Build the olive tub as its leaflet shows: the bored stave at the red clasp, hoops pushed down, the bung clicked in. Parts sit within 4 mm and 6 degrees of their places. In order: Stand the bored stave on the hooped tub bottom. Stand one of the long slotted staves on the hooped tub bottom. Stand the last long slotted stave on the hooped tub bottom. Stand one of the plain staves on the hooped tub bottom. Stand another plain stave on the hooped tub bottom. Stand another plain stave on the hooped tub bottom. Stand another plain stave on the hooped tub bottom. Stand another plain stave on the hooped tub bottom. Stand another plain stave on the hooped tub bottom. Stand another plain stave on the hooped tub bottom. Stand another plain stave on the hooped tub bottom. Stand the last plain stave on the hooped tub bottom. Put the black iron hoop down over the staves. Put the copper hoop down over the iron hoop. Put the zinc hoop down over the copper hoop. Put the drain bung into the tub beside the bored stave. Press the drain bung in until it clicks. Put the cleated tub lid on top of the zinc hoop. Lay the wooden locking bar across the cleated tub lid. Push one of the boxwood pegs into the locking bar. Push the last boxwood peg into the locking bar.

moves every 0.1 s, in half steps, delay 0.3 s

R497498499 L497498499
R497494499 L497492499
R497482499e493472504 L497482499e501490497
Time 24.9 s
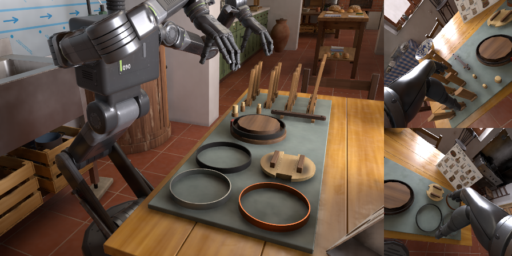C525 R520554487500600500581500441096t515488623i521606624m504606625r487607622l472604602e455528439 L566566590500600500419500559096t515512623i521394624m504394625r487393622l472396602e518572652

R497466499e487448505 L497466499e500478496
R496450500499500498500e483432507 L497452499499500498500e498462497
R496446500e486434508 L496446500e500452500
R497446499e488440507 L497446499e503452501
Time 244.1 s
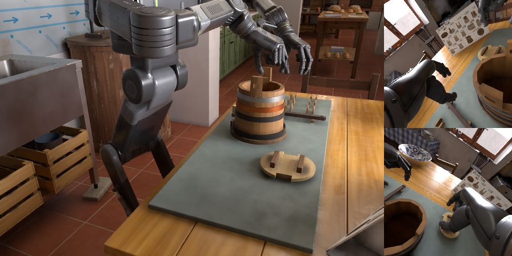C525 R561561491518597514593488464030t515515625i515575625m506543574r490540566l479539560e479524430 L592573534501597476444520580051t515485625i524421626m506417626r490460566l478461559e567512641

R492500514480468497500i500498500m500501500r499500500l499500500 L480530530504522470500t500498500i500501500m500502500
R492500514480468497500t499500501i499503501m500500501r500500501l500499501 L480528530504522470500t499500500i500499500
R492500514479466496500t500501500 L478526531503522469500
R491502512479468496500 L475522530503522469500
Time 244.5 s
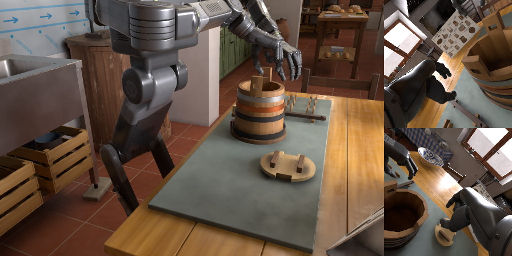C525 R560561494518598503598482493020t515521624i516568625m506543573r490540565l479540559e479520429 L589582541522595476465530589042t515482624i524426625m506423625r490460566l478461559e563510645

R491500512480468497500t500501500 L472520527504522470500
R491502512480468497500 L470522528506524469500
R491502512480468497500 L468520525506524469500
R491502512480468497500 L463518525503522469500
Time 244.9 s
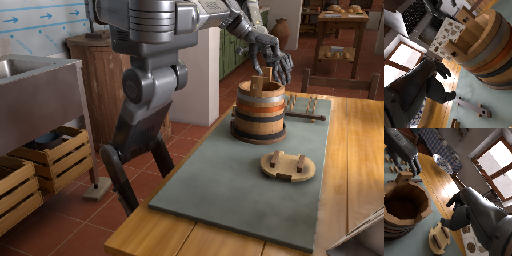C525 R558562496521597492596481519020t515522624i515571626m506543574r490540566l479539560e479517429 L585587548537589474486533593042t515481624i524425625m506425625r490460566l478461559e559509648

R491502512480468497500 L458516523503522469500
R490502510479468496500 L455516523503522469500e492502507
R490504510479466496500 L450516521501524470500
R490504510479466496500 L448516518501524470500
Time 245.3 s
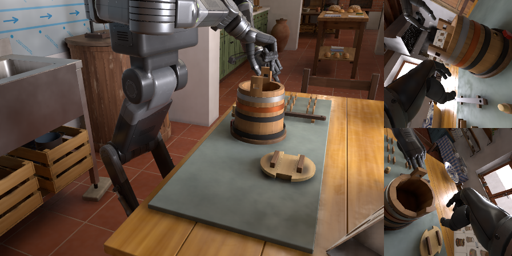C525 R557562499526595483589483543020t515522624i515571626m506543574r490540566l479539560e480513429 L579591553552580470508530595042t515482624i524425625m506425625r490460566l478461559e556508650

R490504510482468496500 L443516516502522471500e520502487
R490504510482468496500 L442514514501520470500e528508480
R490504510480468497500e508462510 L439514513501522470500e530518476
R490504510479468496500e510442513 L440516511503522469500
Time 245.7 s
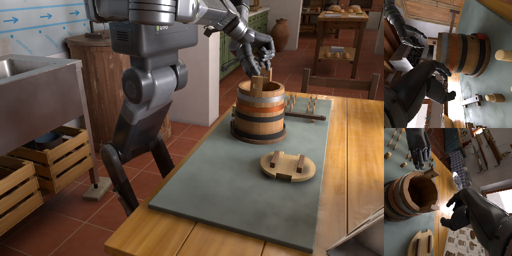C525 R555563501534591476575489565020t515522624i515571626m506543574r490540566l479539560e480508430 L569595558563568462530525592042t515482624i524425625m506425625r490460566l478461559e556509650

R490502510479468496500e510432517 L438518512503520469500
R489504509482470496500e510436522 L436524513501520470500
R491504505486476499500e509450520 L436536513501520470500
R495502503490484499500e510462517 L443544509501518472500e518572474
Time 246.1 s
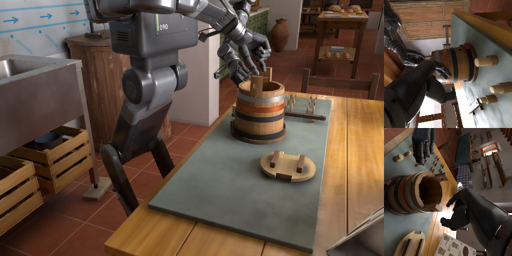C525 R554564503542586472558498582020t515522624i515571626m506543574r490540566l479539560e481501431 L557597561569554452548515586042t515482624i524425625m506425625r490460566l478461559e562512646

R497500499495492498500 L464550502502512483500
R497498499 L486546499
L498528497
hold
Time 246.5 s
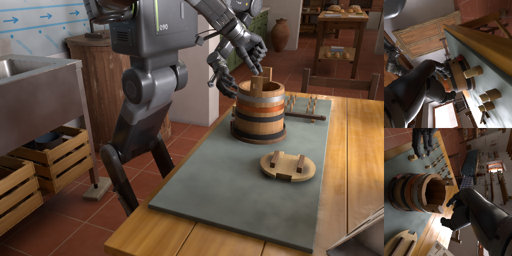C525 R552565505549582471543506590020t515522624i515571626m506543574r490540566l479539560e483490435 L545604563572538442562502579042t515482624i524425625m506425625r490460566l478461559e566525640

hold
L500498500
hold
hold
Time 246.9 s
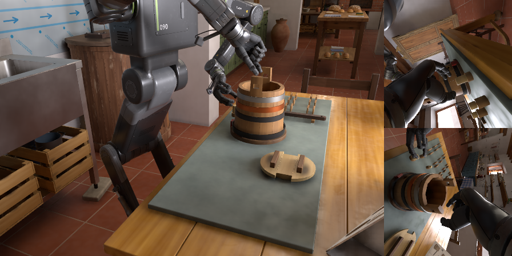C525 R552565505550582471542507591020t515522624i515571626m506543574r490540566l479539560e483489436 L543610563572537441563500577042t515482624i524425625m506425625r490460566l478461559e567532638

L502498499
R501500497
hold
L499500498
hold
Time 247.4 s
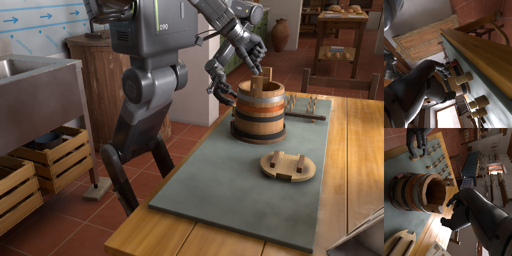C525 R552565505550582471542507591020t515522624i515571626m506543574r490540566l479539560e483489436 L543610563572537441563500578042t515482624i524425625m506425625r490460566l478461559e567531638

hold
L499514498t500495500i500505500m500506500
L499530498t500489500i500511500m500511500
L501536497t500488500i500512500m500512500
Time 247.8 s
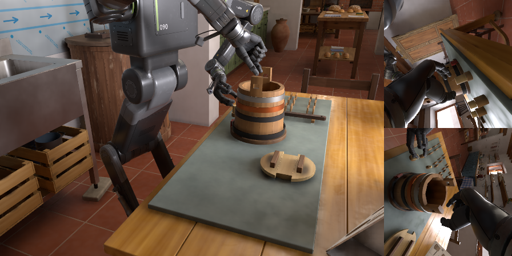C525 R553565505550582471542507591020t515522624i515571626m506543574r490540566l479539560e483489436 L543610563572537441563500578042t515482624i524425625m506425625r490460566l478461559e567531638

L501534497t501498500i500501500m500501500
L499522498t501494498i499503499m500504498r500500499l501500499
Lt500497500i500503500m500502500r501500500l501500500
Lt500496499i500504499m500504499
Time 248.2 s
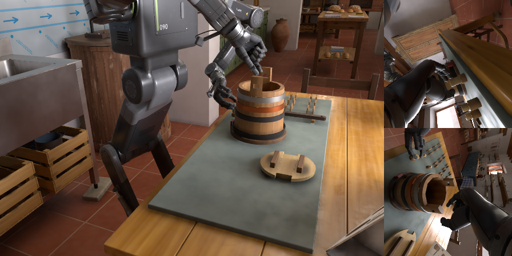C525 R553565505550582471542507591020t515522624i515571626m506543574r490540566l479539560e483489436 L543615563572537441563500578024t515473624i524434625m506434626r490460566l478461559e567536636

Lt500493498i500504499m500505499r500499498l500500498
Rt500498500i500502500 L499498498t501487496i499506498m500506497r500500497
R499498498504504503500t500493500i500507500 Li499505499l501500497
R499496498510510506500t500487500i500512500e501488506 L499496498i499506499m499506498r500500497l501499498
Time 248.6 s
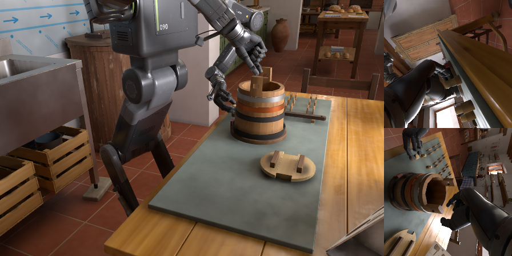C525 R553565505550582471542507591020t515522624i515571626m506543574r490540566l479539560e483489436 L543618563572537441563500578019t515470624i524436625m506437625r490460566l479461559e567538635

R501494497517518509500t500489500e502484508 L499482498r500500497l501499498
R503494496520524512500 L499466498l500500498
R504494495523526512500 L500460496503502498500r500500497l500500498
R503496494524528514500 L500462491508504498500
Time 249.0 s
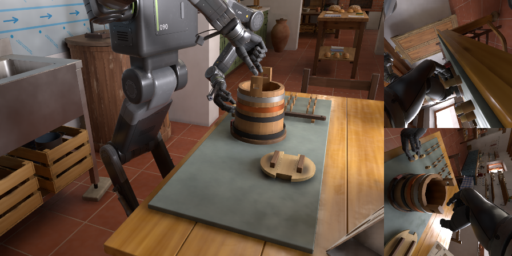C525 R552565505547583472544505589029t515517625i515577626m506543574r490540566l479539560e483488436 L543618563572537441563500578017t515469623i524436625m506438624r490460563l479460556e567538635

R503496496524528514500 L503472480516510496500r500499497l500499498
R503496496524528514500 L506484469525516495500
R504498495524528514500 L507496467529520495500
R504498495524528514500 L507502467531520494500i499506498r499499499l500499499
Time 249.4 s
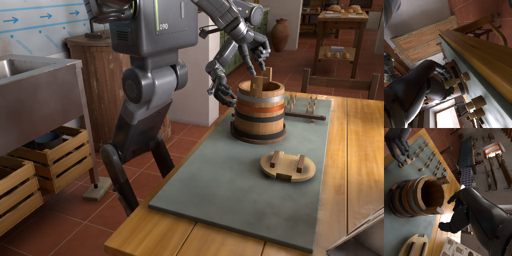C525 R553564505535591478560497580039t515510625i515583626m506543574r490540566l479539560e483489435 L543611562572538442564497577017t515469623i524437625m506438625r491460559l479460554e567531638

R503498496523526512500 L506506469531522494500
R502498495523526512500 L505508472531524494500
R502498495523528512500 L506510478528524493500r500499499l500500499
R503498496523526512500 L506510483527524494500
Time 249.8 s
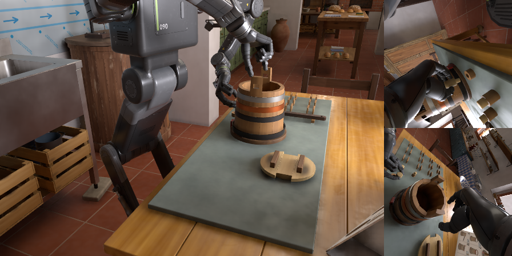C525 R553564505522597487574492567039t515510625i515583626m506543574r490540566l479539560e482492434 L545610557567546441572483568017t515469623i524437625m506438625r491459557l479459552e567525639

R500498496523526512500 L505508488525526495500
R500500496523524512500 L505506493526526497500
R500500496520524512500 L505506497523524496500
R500500496520524512500 L503504498523524496500e523490476
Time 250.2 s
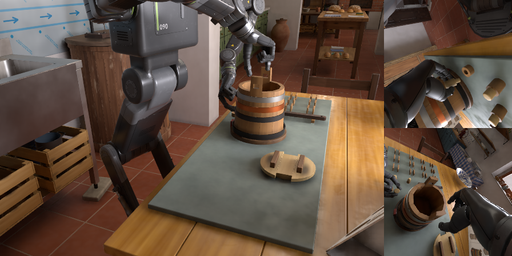C525 R554564505511599502587490548039t515510625i515583626m506543574r490540566l479539560e481496432 L546613552558557442581465547017t515469623i523437625m506438625r490458556l478458551e569524638

R500500496522526511500 L502504499524526498500
R500502496522526511500 L504500500526530497500e524488473
R498502497523526512500 L502498499527530499500e519494476
R498502497523528512500 L497498499527530499500
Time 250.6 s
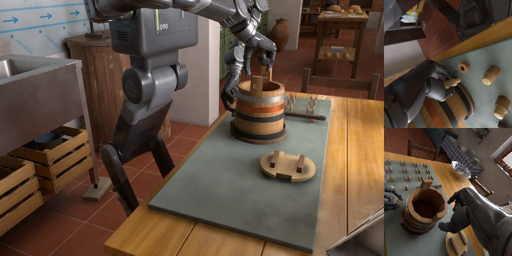C525 R553564505504599514594492532039t515510625i515583626m506543574r490540566l479539560e479500430 L547615551550564442586458529017t515469623i523437625m506438625r490458556l478458551e572522635

R498502497525528511500 L496496497527530499500e521506468
R497506495525528511500 L497496495526530497500
R495506496523530512500 L491496496527530499500e521518463
R496504497523530512500 L491494491526528497500e521522456
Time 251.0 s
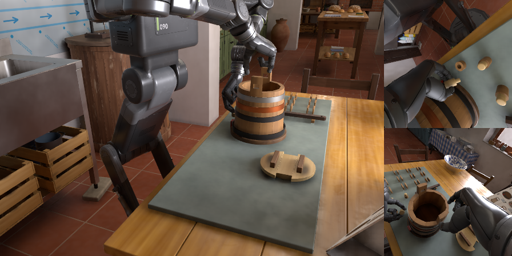C525 R553565505500595530599496513039t515510625i515583626m506543574r490540566l479539560e478504428 L547615551540573445589454503017t515469623i523437625m506438625r490458556l478458551e576521629

R496506497523528512500 L484496493525528495500
R495508496522526511500 L483496491524528494500
R495508496521524509500 L483496489526528493500
R495506496516520507500 L480496488526528493500
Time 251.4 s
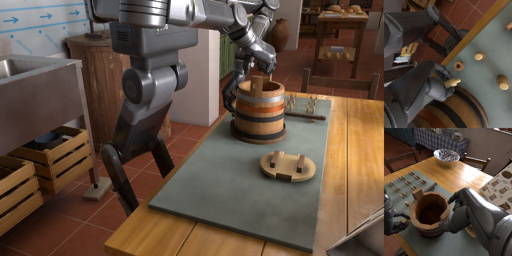C525 R553566505500588548599506489039t515510625i515583626m506543574r490540566l479539560e475510427 L546615550528584453585455472017t515469623i523437625m506438625r490458556l478458551e581524621

R496504497510514506500 L475496489525530491500
R497500499 L474496490525530491500
L473494488525528491500
L470494487524528489500
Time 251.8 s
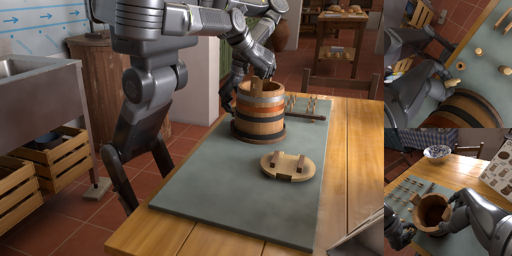C525 R553567504503580560595516473039t515510625i515583626m506543574r490540566l479539560e473515426 L542615548524590463575459448017t515469623i523437625m506438625r490458556l478458551e587527605

L469496485524528489500
L468496488524528489500
L469496485524528489500
L469496485524530489500
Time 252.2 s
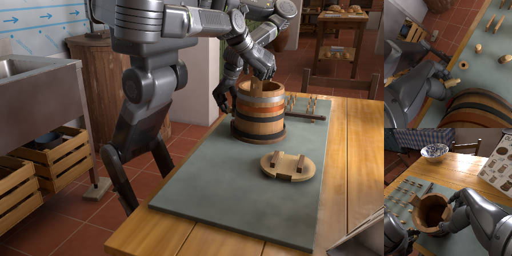C525 R553568504504579561594518471039t515510625i515583626m506543574r490540566l479539560e473516426 L537614546523594474559465427017t515469623i523437625m506438625r490458556l478458551e590531584

R497498502502500499500 L469496485521530488500
L470494487521530488500
L472494483523528487500
L476496481523528487500
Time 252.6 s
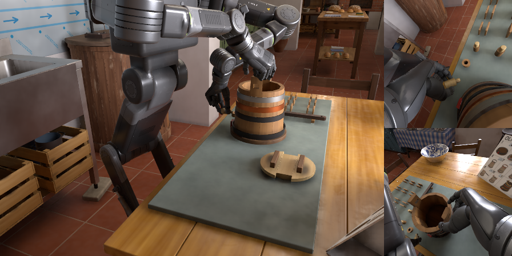C525 R553568504504579561594518471039t515510625i515583626m506543574r490540566l479539560e473516426 L531614544526595485539476411017t515469623i523437625m506438625r490458556l478458551e586535562

L481496478521528488500
L493496472521528488500
L507496467517524490500
L523498467510514494500
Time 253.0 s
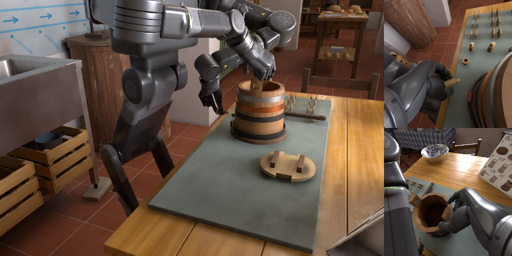C525 R553568504504579562594518471039t515510625i515583626m506543574r490540566l479539560e473516425 L526613540532595495518488402017t515469623i523437625m506438625r490458556l478458551e577539543

L529498475
L518498488
hold
hold
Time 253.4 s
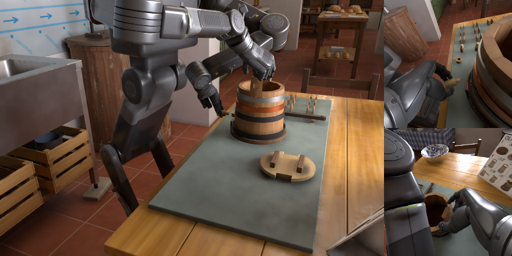C525 R553568504504579562594518471039t515510625i515583626m506543574r490540566l479539560e473516425 L527613534537593500501500400017t515469623i523437625m506438625r490458556l478458551e570539534

hold
L498498501500502500500
hold
R499498503
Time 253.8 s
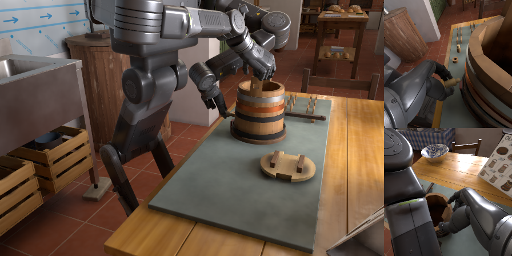C525 R553568504504579562594518471039t515510625i515583626m506543574r490540566l479539560e473516425 L529613532537593501501500400017t515469623i523437625m506438625r490458556l478458551e571538534

hold
hold
R499506503 L505500497500498500500
R500516504 L512502493500496500500
R500522504498500501500 L514500492
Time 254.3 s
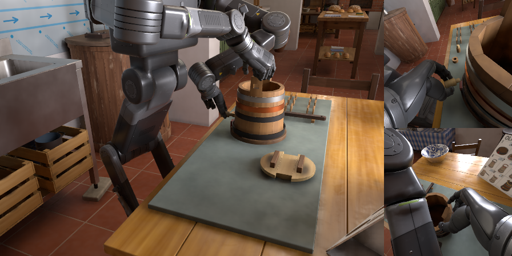C525 R553568504504579562594518471039t515510625i515583626m506543574r490540566l479539560e473516425 L529613532537593500500500400017t515469623i523437625m506438625r490458556l478458551e571538534

R499522503 L511500491e507488501
R498520501 L506498490
R498518501 L500498488500502500500
R498512501 L499498498500516500500
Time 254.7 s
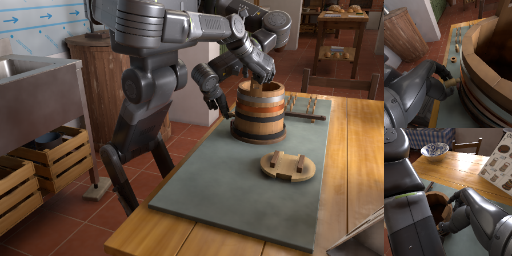C525 R553571505503579561594518471039t515510625i515583626m506543574r490540566l479539560e473518426 L532613531537593501502500400017t515469623i523437625m506438625r490458556l478458551e572537535

R499504503 L502498508500530500500i499508498r500499499
L503498514500540500500
L504498516500542500500t500494499
L507498517500542500500t500497500i500501500
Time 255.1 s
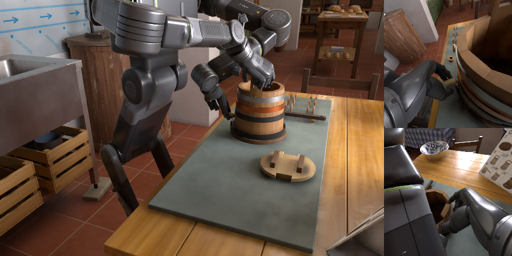C525 R553575505503579561594518471039t515510625i515583626m506543574r490540566l479539560e473521426 L532613530537593498495500400016t516468623i523436625m506439625r490458556l478458551e571536533

L509498516500538500500t500503502i501498501m501499501
L508498510500522500500t500505502i501497502r500500501l500500501
R498498501 L505498502i501497501m501497502r500501503l501501502
L506500499t500509502i501496501m500495501r500503510l501503509
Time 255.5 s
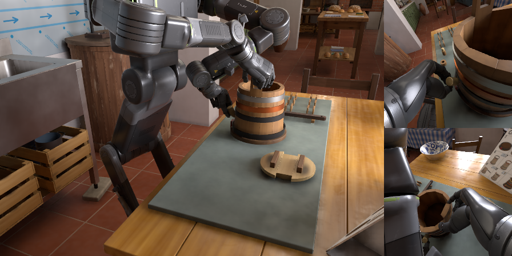C525 R553575505503579561594518471039t515510625i515583626m506543574r490540566l479539560e473521426 L534613532535593488466500406000t516459621i522444623m506443623r490457556l478458551e570534531

L506500499500500500500t500509502m500496501
Lt500508502r500501507l500501506
Lt500502501r500500502
Lt500498500r500500501
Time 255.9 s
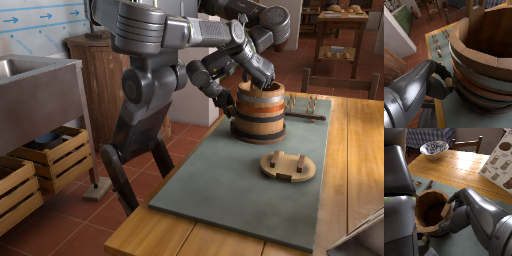C525 R553575505503579561594518471039t515510625i515583626m506543574r490540566l479539560e473521426 L535613532534593486460500408012t515466624i524439625m506439625r490459562l479461556e570533530

hold
hold
hold
hold
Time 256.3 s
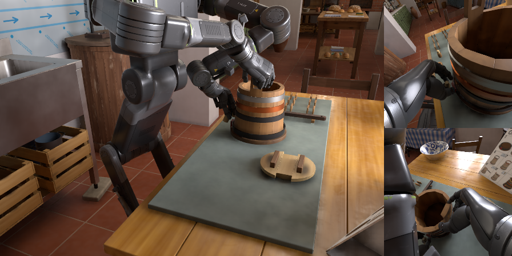C525 R553575505503579561594518471039t515510625i515583626m506543574r490540566l479539560e473521426 L536613532534593485460500408017t515470625i524438625m506438625r490460566l478461560e570533531

hold
hold
hold
hold
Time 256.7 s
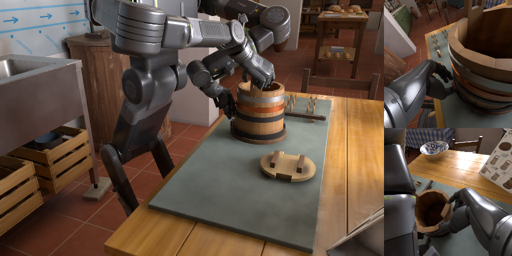C525 R553575505503579561594518471039t515510625i515583626m506543574r490540566l479539560e473521426 L536613532534593486460500408016t515469625i524438625m506438625r490460566l478461560e570533531

hold
hold
hold
hold
